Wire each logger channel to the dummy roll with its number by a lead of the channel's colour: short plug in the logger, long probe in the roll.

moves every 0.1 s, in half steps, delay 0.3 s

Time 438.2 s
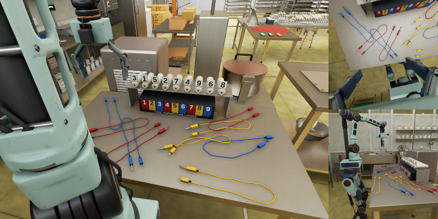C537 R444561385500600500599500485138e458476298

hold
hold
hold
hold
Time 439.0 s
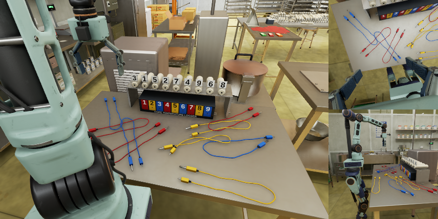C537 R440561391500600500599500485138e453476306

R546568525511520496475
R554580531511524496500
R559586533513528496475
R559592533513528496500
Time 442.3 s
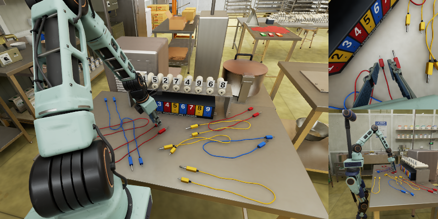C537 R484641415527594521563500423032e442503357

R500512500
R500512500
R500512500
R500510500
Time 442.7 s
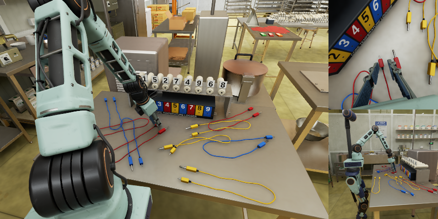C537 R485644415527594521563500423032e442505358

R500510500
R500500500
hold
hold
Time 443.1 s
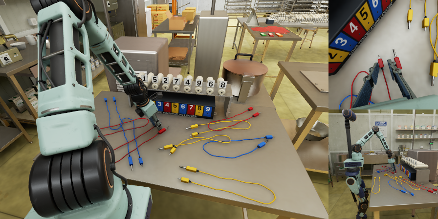C537 R485645415527594522563500423032e442506359

hold
hold
hold
R502500499500502500468
R502502499
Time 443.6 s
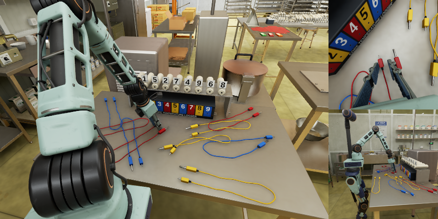C537 R484645415526594522563500423032e442506359

R500502500
hold
hold
hold
hold
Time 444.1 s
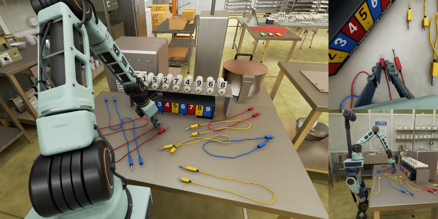C537 R485646415527594521563500422014e442506359

R500480500
R500456500500498500500
R504430505500488500500
R513420513500474500500
R528450520500454500500
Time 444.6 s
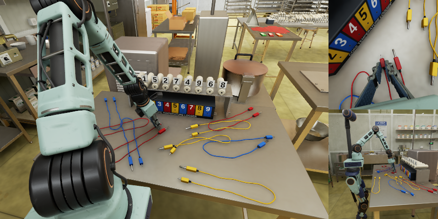C537 R485643415527594522563500422014e442503357

R537496530500436500500e606488495
R541522541502430499500e625510509
R538530546502436499500e634524511
R528530541503458501500e600530516
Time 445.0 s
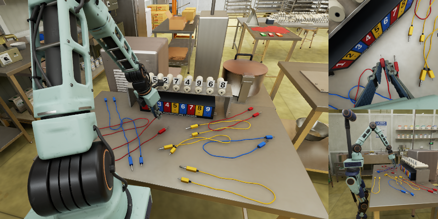C537 R489630418521594528581500441014e457495350

R516528537503480501500
R506520523
hold
hold
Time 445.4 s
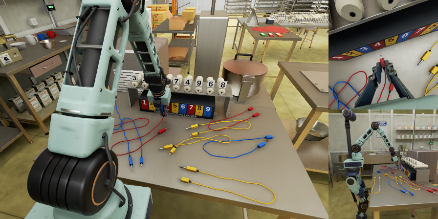C537 R496636427509594534597500476014e477501354

hold
R504498507
R508496516501500502500
R508498516
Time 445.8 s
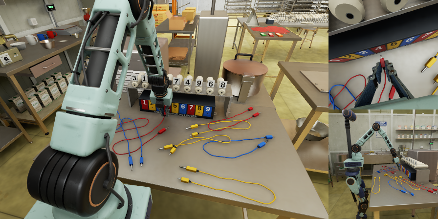C537 R496638429509593535597500477014e477502355

R504500513
R502500514502500499500
R502500514
R502500514
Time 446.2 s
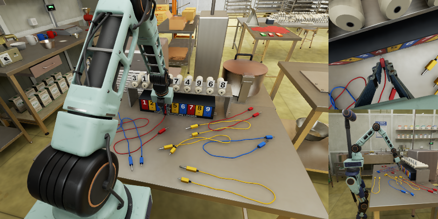C537 R498637431508593535597501477014e479503355

R504500511
hold
hold
R502500512
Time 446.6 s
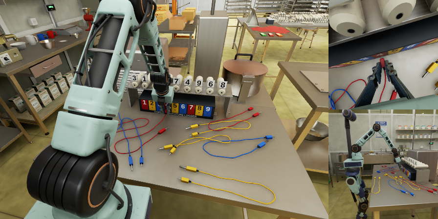C537 R498637434508593535597501477014e479504356

R504498520502500499500
R507498527504500499500
R507498535506500498500
R507498535508500497500
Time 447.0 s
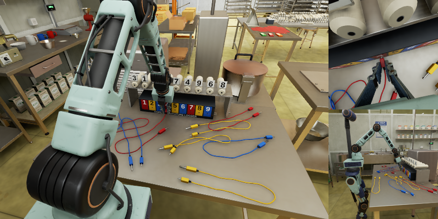C537 R498637434508593535597500477014e479505357

R509496539
R509496541510500499500
hold
R506498532509500497500
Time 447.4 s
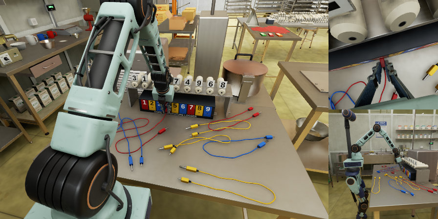C537 R499637435508594534597500477014e479506358

R503500516506500498500
R501500510
R501500504
R499500504504500499500
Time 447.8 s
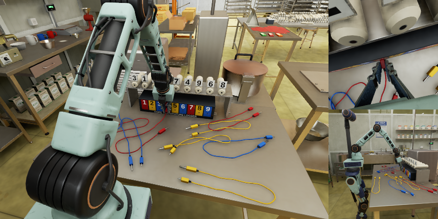C537 R499637436508593535597500477014e479506358

hold
hold
R500500500500500500500
hold
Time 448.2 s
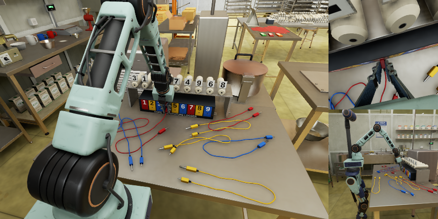C537 R499637436508593536597500477014e478505357

hold
hold
R501500502500500500511
hold
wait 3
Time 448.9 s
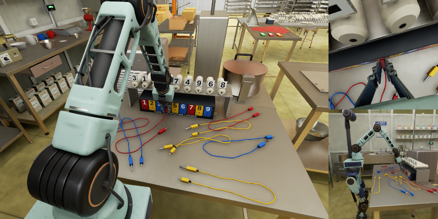C537 R499637436508593536597500477016e479505357

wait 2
R498482494
R492462490
R465452488502496499500
R435458494502490499500
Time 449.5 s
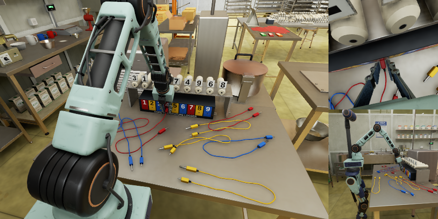C537 R499636436508593536597500477025e478504356

R404474504502484499500
R389494514502482499500
R382504518502482499500
R381504516502482499500
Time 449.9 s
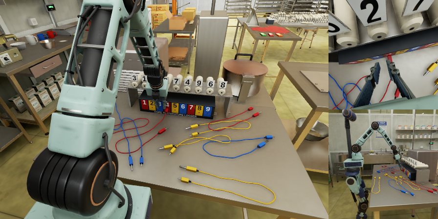C537 R486627435506592538599500484025e471498352

R381502516503480501500
R382502518504480501500
R380502519504480501500
R379502517503482501500
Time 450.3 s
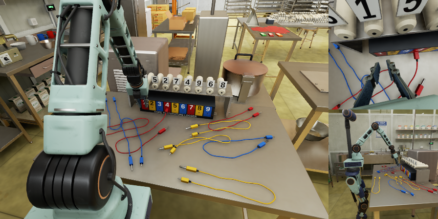C537 R464628438502592540600500496025e461498353

R379502517503482501500
R382504518504480501500
R384502517504480501500
R381502516503482501500
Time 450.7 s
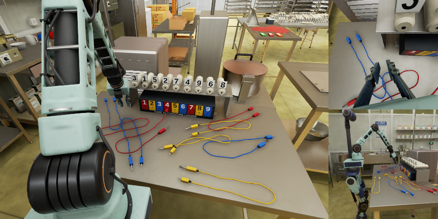C537 R438628442496591541600500510025e449500355

R384502517503482501500
R388504524503482501500
R406506546503482501500
R430508567503486501500
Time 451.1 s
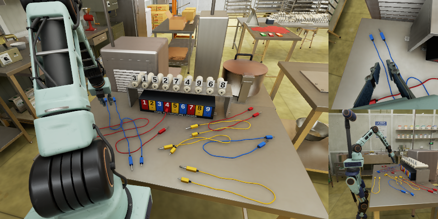C537 R412629446490590542597500524025e437504357

R470510581503490501500
R501508586
R523508589
R529508583
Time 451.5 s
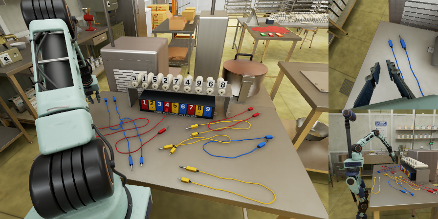C537 R394630458485590542594499535025e430514362

R526506565
R516504543
R508502523
hold
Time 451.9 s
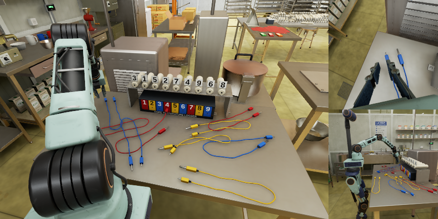C537 R399632477484589542593500536025e435531373

hold
hold
R501518502
R499538504
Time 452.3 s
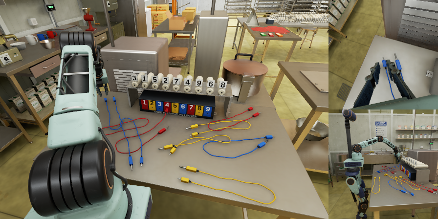C537 R400632480484589542593500536025e436534375

R500554506
R499556504501500502500
R501544502
R500526500
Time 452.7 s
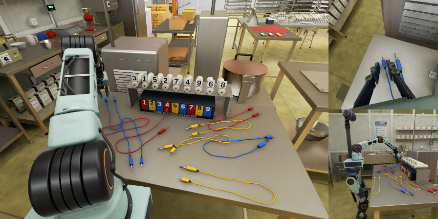C537 R400638481484589542593500536025e436537376

R500508500
hold
hold
R500510500500500500490
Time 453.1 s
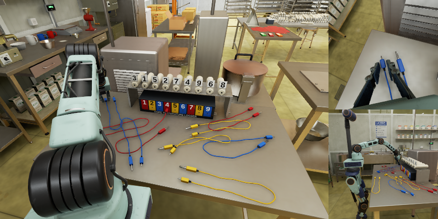C537 R400645481483589543593500536025e435543377

R500510500500500500490
R500510500498500501490
R499508498497500499483
R499508498
hold
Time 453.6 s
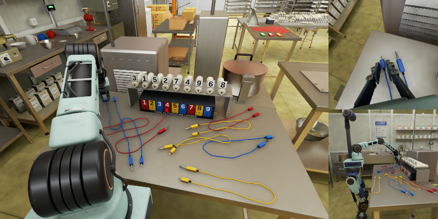C537 R400645481483588544593500536017e435543377

hold
R499508498498500501500
hold
hold
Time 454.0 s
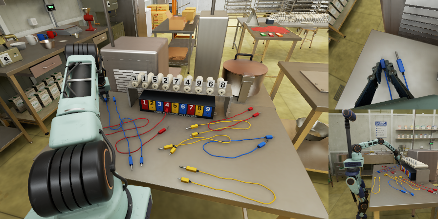C537 R400645481484589543593500536014e435543377

R499490498
R499466498
R498430494
R494412481
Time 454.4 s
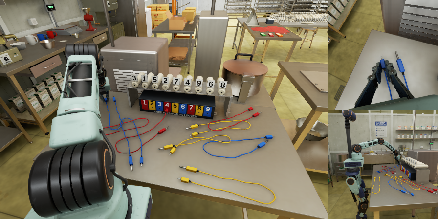C537 R400645481483589543593500536014e435543377

R481424449
R472452415
R471476394499502498500
R485486389499504498500
